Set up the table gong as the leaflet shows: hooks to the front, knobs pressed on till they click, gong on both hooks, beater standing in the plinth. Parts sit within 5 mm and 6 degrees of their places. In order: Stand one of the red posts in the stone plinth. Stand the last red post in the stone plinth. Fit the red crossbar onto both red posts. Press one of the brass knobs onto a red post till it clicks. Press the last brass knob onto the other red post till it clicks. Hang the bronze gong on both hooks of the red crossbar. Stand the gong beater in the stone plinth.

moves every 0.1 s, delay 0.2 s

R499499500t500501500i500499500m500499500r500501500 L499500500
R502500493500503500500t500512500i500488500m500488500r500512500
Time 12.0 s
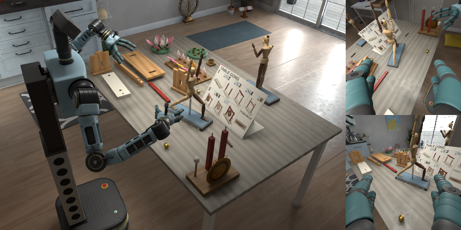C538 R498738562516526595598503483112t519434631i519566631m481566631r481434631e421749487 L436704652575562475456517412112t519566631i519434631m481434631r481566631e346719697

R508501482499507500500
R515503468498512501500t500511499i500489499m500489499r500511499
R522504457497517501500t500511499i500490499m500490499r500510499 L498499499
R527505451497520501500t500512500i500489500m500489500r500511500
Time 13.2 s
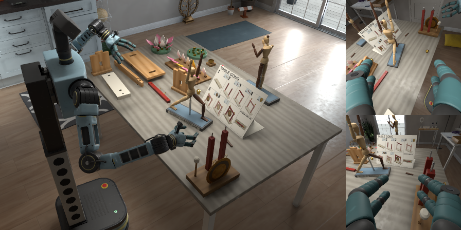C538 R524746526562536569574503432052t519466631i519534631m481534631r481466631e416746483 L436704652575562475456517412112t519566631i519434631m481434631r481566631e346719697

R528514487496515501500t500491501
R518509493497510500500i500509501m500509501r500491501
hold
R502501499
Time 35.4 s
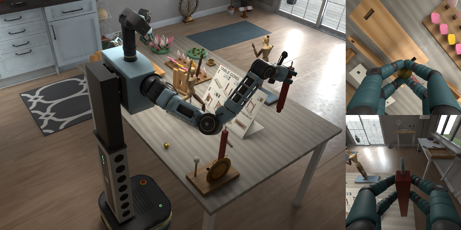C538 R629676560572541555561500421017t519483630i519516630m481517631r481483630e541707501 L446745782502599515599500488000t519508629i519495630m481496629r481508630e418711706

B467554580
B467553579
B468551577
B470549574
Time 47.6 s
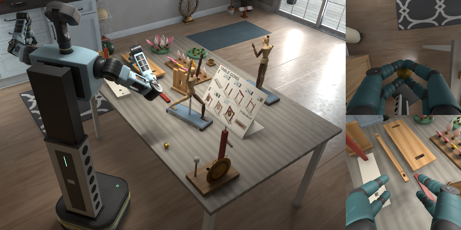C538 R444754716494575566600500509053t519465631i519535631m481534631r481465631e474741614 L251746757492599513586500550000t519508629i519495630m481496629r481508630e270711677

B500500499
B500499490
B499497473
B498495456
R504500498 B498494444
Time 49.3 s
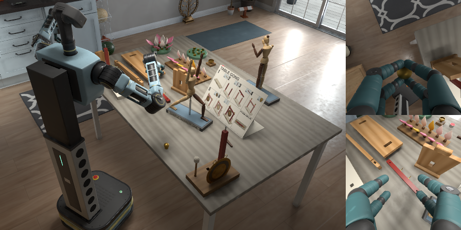C538 R476754690511575565599500483053t519465631i519535631m481534631r481465631e479741583 L300746778496599515596500527000t519508629i519495630m481496629r481508630e298711696

R504501487501501499500
R509502473502502499500
R515504457504504499500
R519505446504505498500
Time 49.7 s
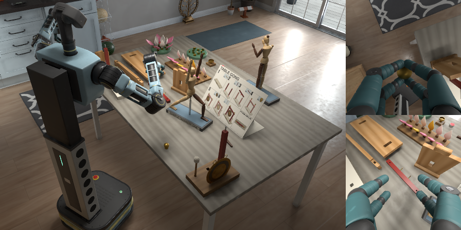C538 R476755689512575565598500483053t519465631i519535631m481534631r481465631e479741582 L300746778496599515596500527000t519508629i519495630m481496629r481508630e298711696

R521506440505506498500e504480429
R522506438505506497500e501469426
R521506438505506497500e496462427
R518505441504505497500e482473432
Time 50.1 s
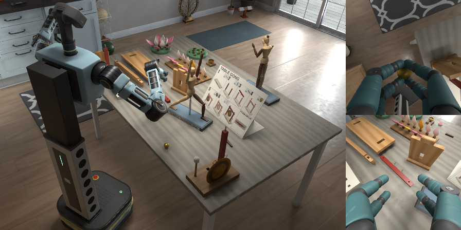C538 R483756672517571568597499477053t519465631i519535631m481534631r481465631e482737561 L300745778496599515596500527000t519508629i519495630m481496629r481508630e298711696

R517504441504505498500e463490438
R520504439504506497500
R522503435504507497500
R522501433504507497500e427505454
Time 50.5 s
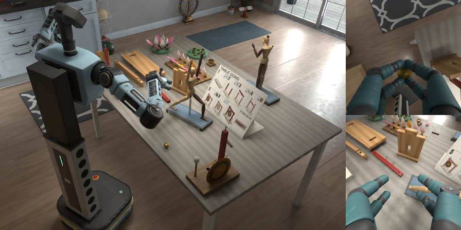C538 R489758652523566571596498471053t519465631i519535631m481534631r481465631e476728536 L300745778496599515596500527000t519508629i519495630m481496629r481508630e298711696

R521499433503507497500e421510465
R519496433503507497500e418513478
R517494434503507497500e422513489
R516491434503507498500e427514500
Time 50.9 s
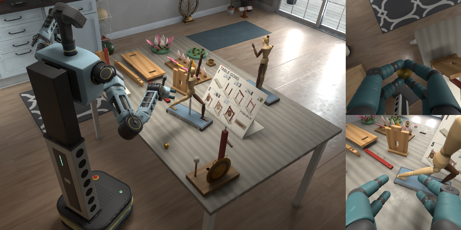C538 R496758629530562573593497464053t519465631i519535631m481534631r481465631e451729518 L300745778496599515596500527000t519508629i519495630m481496629r481508630e298711696

R514489434502507498500e435518511
R513487435502506499500e445522519
R512486436502506499500e458526526
R513486436502506499500e472527529
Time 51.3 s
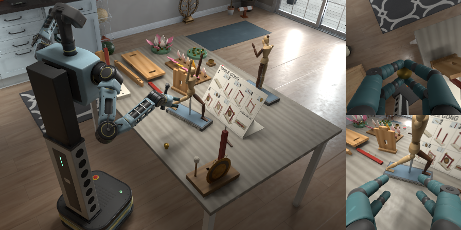C538 R502754606537558572590496457053t519465631i519535631m481534631r481465631e425734516 L300745778496599515596500527000t519508629i519495630m481496629r481508630e298711696

R516487437502507499500e485519520
R520489438503508499500e496509509
R526492439503509499500
R531495441504510499500
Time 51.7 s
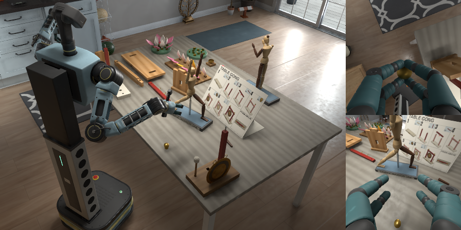C538 R507749584543556571587495451053t519465631i519535631m481534631r481465631e414742525 L300746778496599515596500527000t519508629i519495630m481496629r481508630e298711696

R537498444504511498500
R542501448504512498500
R546505452504513497500
R548508455504514497500
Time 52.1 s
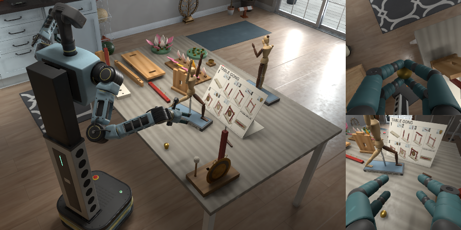C538 R517746564552552568581496441053t519465631i519535631m481534631r481465631e417742524 L300746778496599515596500527000t519508629i519495630m481496629r481508630e298711696

R550510458505514497500
R551511460505514498500
R550511463504514498500
R547511465504514498500
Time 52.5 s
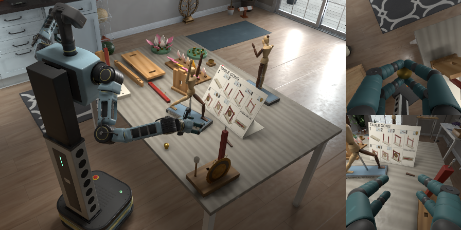C538 R534748548563547562571497430053t519465631i519535631m481534631r481465631e427743523 L300746778496599515596500527000t519508629i519495630m481496629r481508630e298711696

R538509471503511498500e524496501
R528507478502509498500
R516505486
hold
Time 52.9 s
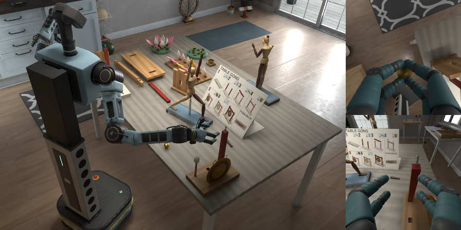C538 R552751536572542555560500420053t519465631i519535631m481534631r481465631e439742524 L301745778496599515596500527000t519508629i519495630m481496629r481508630e298711696

hold
R500501499501501500500
hold
Rt500503500i500497500m500498500r500503500
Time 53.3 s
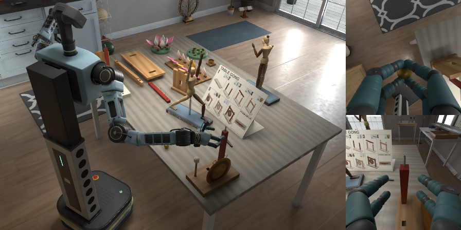C538 R556752533575541552557499418053t519465631i519535631m481534631r481465631e441741524 L300745778496599515596500527000t519508629i519495630m481496629r481508630e298711696

R507505503t500507500i500489499m500489499r500511499
R516510508t500503500i500497500m500497500r500503500
R522513512t500505500i500492499m500492499r500508499
R522513512t500515497i500479494m500479494r500521494
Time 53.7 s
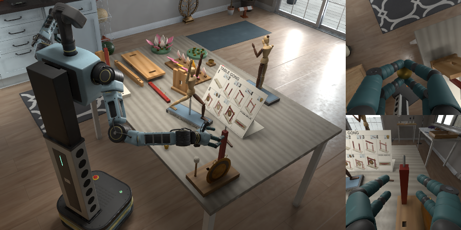C538 R556753533576540552556500417047t519468631i519532631m481532631r481468631e442742524 L300745778496599515596500527000t519508629i519495630m481496629r481508630e298711696

R520511512t500504499i500494499m500494499r500506499
R517509511t500496501i500506501m500506501r500494501
R511506507i500513503m500512503r500488503
Ri500509502
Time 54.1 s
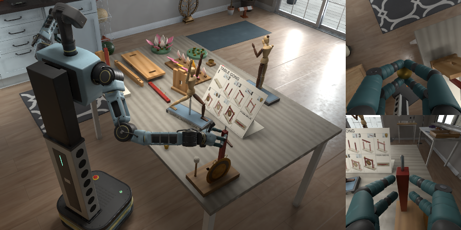C538 R564757538575540552557500418022t519479629i519517628m481517628r481483628e449742527 L301745778496599515596500527000t519508629i519495630m481496629r481508630e298711696

Ri500504501
Rt500505500i500495500m500496500r500504500
Ri500495500
Rt500505500i500495500r500505500
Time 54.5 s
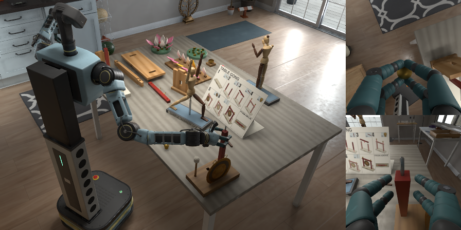C538 R567759540576540552556500417042t519471631i519529631m481528631r481472631e451742528 L301745778496599515596500527000t519508629i519495630m481496629r481508630e298711696

Rt500505500i500495500m500496500r500505500
Rt500505500i500495500m500496500r500505500
Rt500505500i500495500m500496500r500505500
Rt500505500i500495500m500496500r500505500
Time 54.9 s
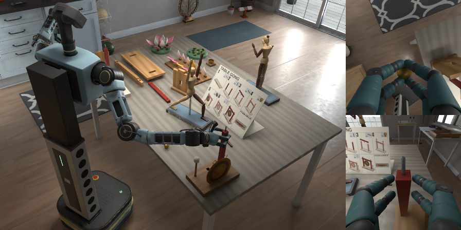C538 R567759540576540552556500417030t519477631i519524631m481524631r481477631e451742528 L300745778496599515596500527000t519508629i519495630m481496629r481508630e298711696

Rt500505500i500495500m500496500r500505500
Rt500500499i500500499m500496500r500502500
Rt500505498i500491497m500493498r500507497
Rt500517493i500474488m500476489r500525488
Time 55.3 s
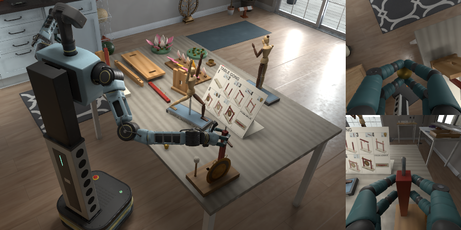C538 R567759540576540552556500417021t519482631i519520632m481520631r481482631e451742528 L300745778496599515596500527000t519508629i519495630m481496629r481508630e298711696

Rt500527486i500461476m500462477r500538476
Rt500529483i500457471m500459472r500541471
Rt500528484m500459472r500540472
hold
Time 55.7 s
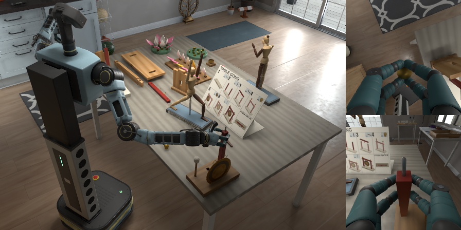C538 R567759540576540552556500417017t519484630i519518631m481518630r481484630e451742528 L301745778496599515596500527000t519508629i519495630m481496629r481508630e298711696

hold
hold
hold
R499500500
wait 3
R499489499
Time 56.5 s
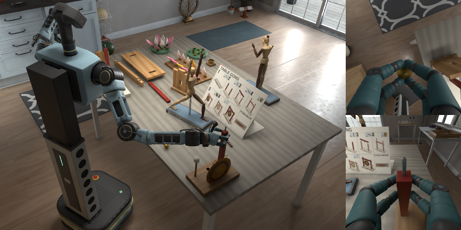C538 R567759540576540551556500417017t519485630i519518631m481518630r481485630e451742528 L300745778496599515596500527000t519508629i519495630m481496629r481508630e298711696

R499477499
R497465502501499500500
R492461507501497500500
R480471521500492500500
R468485535500487500500
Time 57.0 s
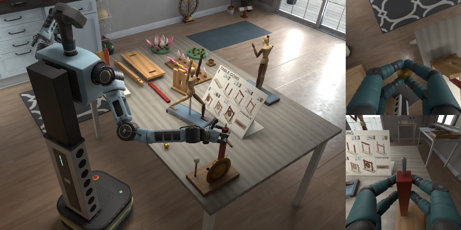C538 R567753540575540552556500417017t518485630i519518631m481518630r481485630e451740526 L301745778496599515596500527000t519508629i519495630m481496629r481508630e298711696

R460496545500483500500
R457499549501482500500
R457500550501481500500
R456501550501481500500
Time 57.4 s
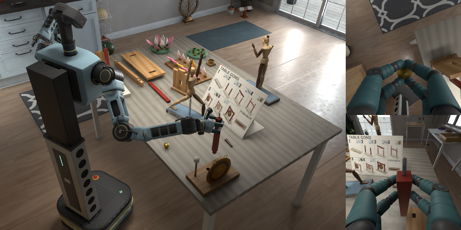C538 R557745551568541561566500425017t518485630i519518631m481518630r481485630e446740524 L300745778496599515596500527000t519508629i519495630m481496629r481508630e298711696

R457501550500481500500e485509505
R456501550500481500500
R457501550501481500500
R457501550501481501500
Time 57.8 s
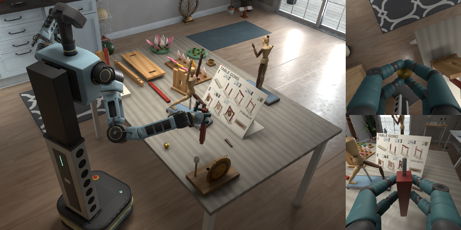C538 R542745570554541574581500441017t518485630i519518631m481518630r481485630e439743524 L300745778496599515596500527000t519508629i519495630m481496629r481508630e298711696

R457501550501481501500
R457500549500481500500t500527486m500459471r500539473
R457500549500481500500
R456501550501481500500
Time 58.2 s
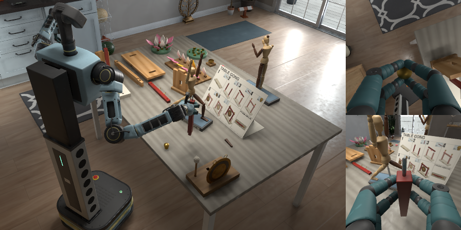C538 R526746588536541584592501461017t518485630i519518631m481518630r481485630e435745526 L300745778496599515596500527000t519508629i519495630m481496629r481508630e298711696

R457501550501482500500
R457501550501482500500
R457500550500481500500
R457500550500481500500
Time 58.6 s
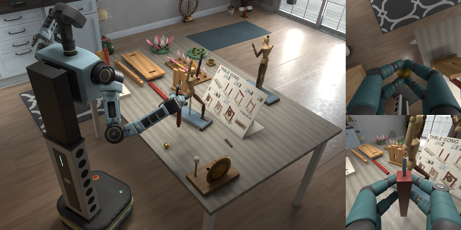C538 R511746607517541590598500482017t518485630i519518631m481518630r481485630e435746527 L300745778496599515596500527000t519508629i519495630m481496629r481508630e298711696

R457500550501481500500
R458500550501482501500
R457500550501482500500
R457500550500483500500
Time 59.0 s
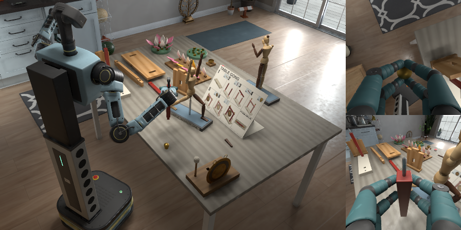C538 R495746625496541591600500504017t518485630i519518631m481518630r481485630e440747529 L300745778496599515596500527000t519508629i519495630m481496629r481508630e298711696

R457500550500484500500
R458499550500485500500
R458499550501486500500
R457498550501487500500
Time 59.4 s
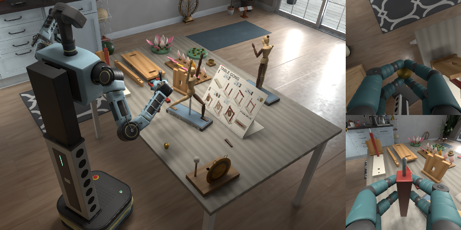C538 R479747644477541588597501524017t518485630i519518631m481518630r481485630e451747534 L300745778496599515596500527000t519508629i519495630m481496629r481508630e298711696

R457498549501489500500e527507542
R457498549500491500500e520510548
R457498550500493500500e513512553
R457497551501494500500e507511556
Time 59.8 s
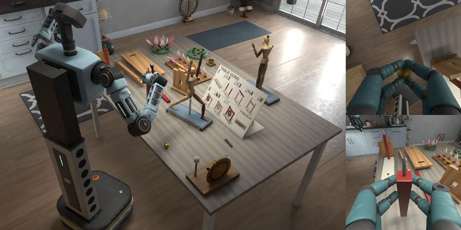C538 R463746662464541584592501539017t518485630i519518631m481518630r481485630e463749546 L300746778496599515596500527000t519508629i519495630m481496629r481508630e298711696

R457497551501495500500e500511558
R457496551e494510559
R457496550e488509559
R457496550501499499500e484506558
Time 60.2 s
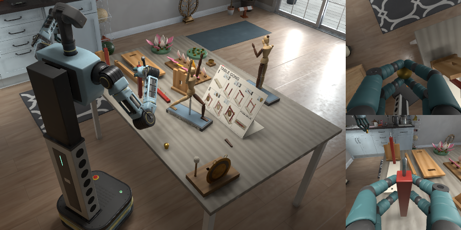C538 R448746680457541581588501547017t518485630i519518631m481518630r481485630e466753565 L300746778496599515596500527000t519508629i519495630m481496629r481508630e298711696

R457496550e481502557
R457496550e478498555
R458500546500499500500e476496550
R460504540
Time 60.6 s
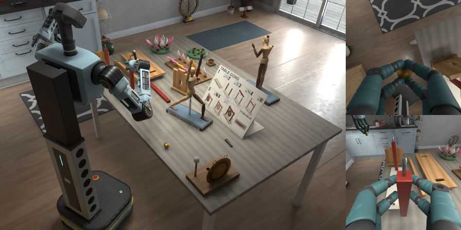C538 R433745699456541580588501548017t518485630i519518631m481518630r481485630e461755585 L300746778496599515596500527000t519508629i519495630m481496629r481508630e298711696

R468511525
R478515510
R489512500
R495506497t500526486i500457470m500458470
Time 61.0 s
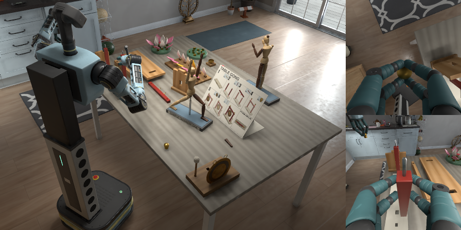C538 R419747714455541579587501549017t518485630i519518631m481518630r481485630e453754600 L300746779496599515596500527000t519508629i519495630m481496629r481508630e298711696

hold
hold
hold
hold
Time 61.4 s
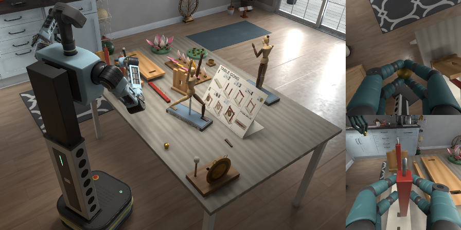C538 R416750714455541579587501549017t518485630i519518631m481518630r481484630e451755599 L300745778496599515596500527000t519508629i519495630m481496629r481508630e298711696

hold
R502498498
hold
hold
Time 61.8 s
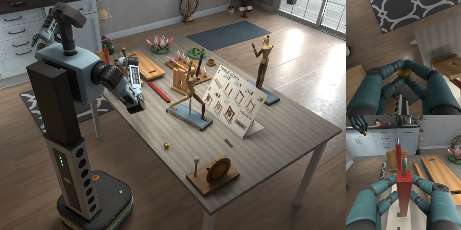C538 R416750714455541579587501549017t518485630i519518631m481518630r481484630e451755599 L300746778496599515596500527000t519508629i519495630m481496629r481508630e298711696

hold
hold
R494502494501500499500
R488504491
R484505490501501499500
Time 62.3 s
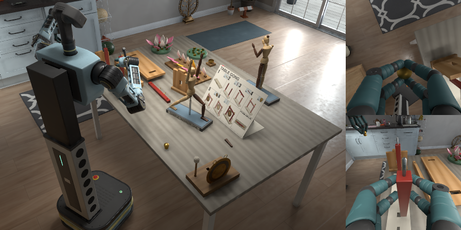C538 R416750714455541579587501549017t518485630i519518631m481518630r481484630e451755599 L300746778496599515596500527000t519508629i519495630m481496629r481508630e298711696

R486503492501501499500
R491504494
R496504496
R500505498
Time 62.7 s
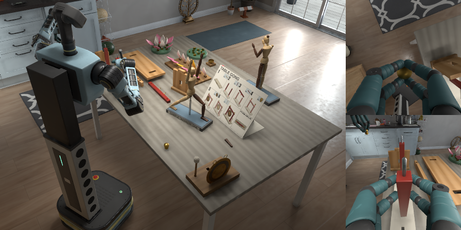C538 R411752712456541580588499548017t518485630i519518631m481518630r481484630e449757597 L300746778496599515596500527000t519508629i519495630m481496629r481508630e298711696

R501505498
R501506498
R500507498
hold
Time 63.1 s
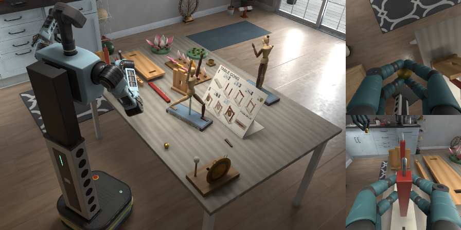C538 R410754711456541580588499548017t518485630i519518631m481518630r481484630e449757596 L300746778496599515596500527000t519508629i519495630m481496629r481508630e298711696

R500502498
hold
hold
hold
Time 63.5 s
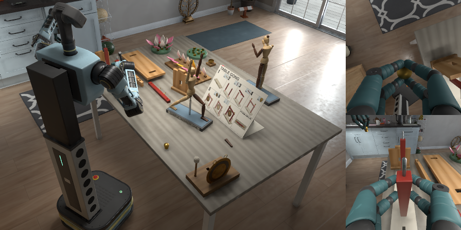C538 R410756711456541580588499548017t518485630i519518631m481518630r481484630e449758595 L300746778496599515596500527000t519508629i519495630m481496629r481508630e298711696

R500503498
R500507499e496502499
R500509499
R501508499t500520491i500465480m500466479r500532482
R501505498t500507498i500487495m500487495r500512496
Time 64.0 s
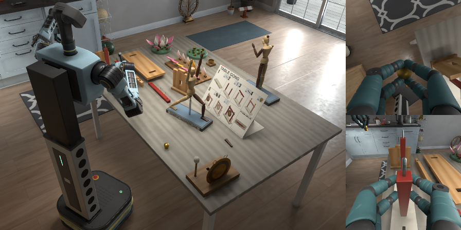C538 R410757711456540580588499548017t518485630i519518631m481518630r481484630e448758595 L300746778496599515596500527000t519508629i519495630m481496629r481508630e298711696

Rt500499500i500501500m500501500r500499500
Rt500497500i500503500m500503500r500497500
Rt500495500i500505500m500505500r500495500
Rt500488500i500511500m500511500r500488500
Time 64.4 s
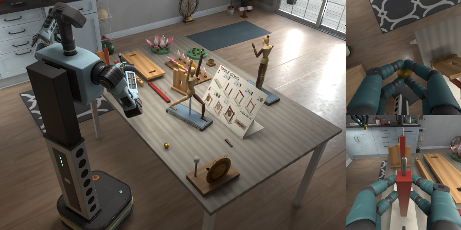C538 R410759711456540580588499548021t519483630i519520631m481520631r481482631e448758595 L300745778496599515596500527000t519508629i519495630m481496629r481508630e298711696

hold
Ri500506500m500506500
hold
Rt500499500
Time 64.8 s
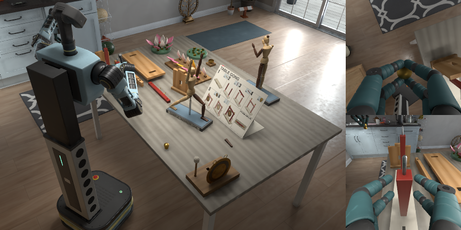C538 R410759712456541580588499548041t519471630i519529631m481529631r481472631e448758594 L300746778496599515596500527000t519508629i519495630m481496629r481508630e298711696

Rt500500501
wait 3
R504496491
R508492484
R512488477
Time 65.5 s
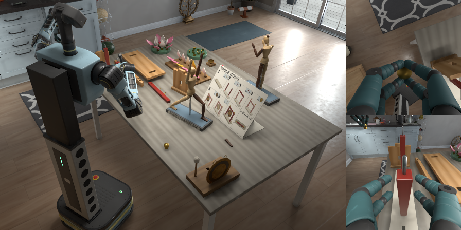C538 R410759711456541580588499548043t519470631i519530631m481530631r481470631e448758594 L300746778496599515596500527000t519508629i519495630m481496629r481508630e298711696

R514487474
R512489476
R509491481
R505494489
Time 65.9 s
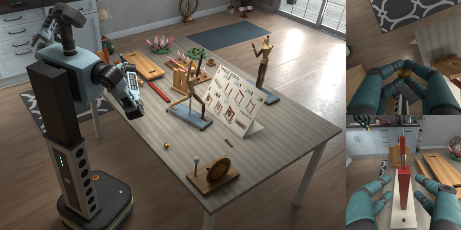C538 R414756705457541580588499548043t519470631i519530631m481530631r481470631e451759589 L300746778496599515596500527000t519508629i519495630m481496629r481508630e298711696

hold
hold
hold
hold
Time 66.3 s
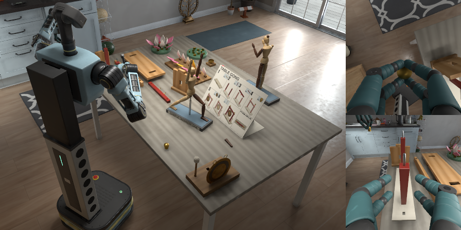C538 R416754700456541580588499548043t519470631i519530631m481530631r481470631e453759585 L300746778496599515596500527000t519508629i519495630m481496629r481508630e298711696

R501498498 L501496497
R501493498e497495501 L501492498e502493501
R500486498e497487501 L500485498e502485501
R500478498e498479501 L500477498e502478501
R500471498e500475503 L500470497e502474501
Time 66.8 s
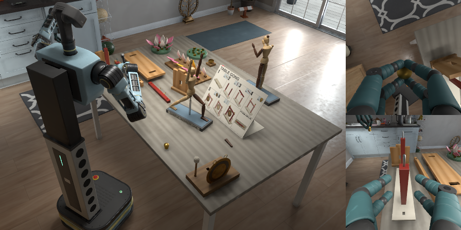C538 R416753700456541580588499548043t519470631i519530631m481530631r481470631e453758585 L300744778496599515596500527000t519508629i519495630m481496629r481508630e298711696

R500468498e500474504 L501468497e502472502
R501470499e500474503 L501470498e502473502
R501474499e500474502 L501473498e502473501
R501474499e500474501 L500473498e502473501
